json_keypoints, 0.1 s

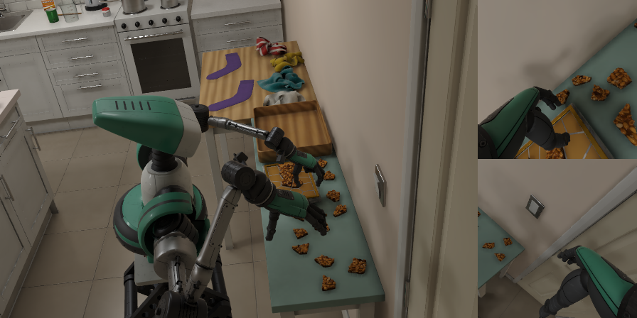R 317 -395 421, 3 -1 -100, 100 0 3, 96, tips 15 -12 123, 21 106 124, 4 106 125, -13 107 122, -28 104 102. L 514 233 70, 2 -1 -100, -97 23 -2, 56, tips 15 -11 125, 24 -82 125, 7 -82 126, -10 -40 66, -21 -39 59. Base. Camera 131 -1295 1229, 8 83 -54, 98 -17 -12
{"right": {"points": [313.9, -394.7, 540.8, 259.3, -395.4, 419.2, 375.3, -395.4, 422.5], "thumb": [15.0, -12.0, 123.1], "index": [21.1, 105.7, 124.2], "middle": [4.0, 106.3, 125.3], "ring": [-12.5, 106.7, 121.6], "little": [-28.1, 104.4, 102.2]}, "left": {"points": [512.0, 233.8, 190.0, 477.2, 241.9, 69.4, 551.0, 224.4, 70.7], "thumb": [14.9, -11.3, 124.5], "index": [23.6, -82.1, 125.5], "middle": [6.6, -82.0, 125.6], "ring": [-9.6, -40.5, 66.0], "little": [-21.4, -39.4, 59.1]}, "base": [0.0, 0.0, 0.000]}

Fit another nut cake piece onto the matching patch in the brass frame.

{"right": {"points": [314.0, -394.7, 540.9, 259.5, -395.4, 419.3, 375.4, -395.4, 422.6]}, "left": {"points": [510.9, 203.0, 190.7, 481.1, 220.4, 69.6, 546.1, 180.8, 71.8], "thumb": [15.0, -11.0, 124.5], "index": [23.6, -82.7, 125.4], "middle": [6.6, -82.1, 125.5], "ring": [-9.6, -40.8, 65.4], "little": [-21.3, -39.4, 59.1]}, "base": [0.1, -0.1, 0.000]}
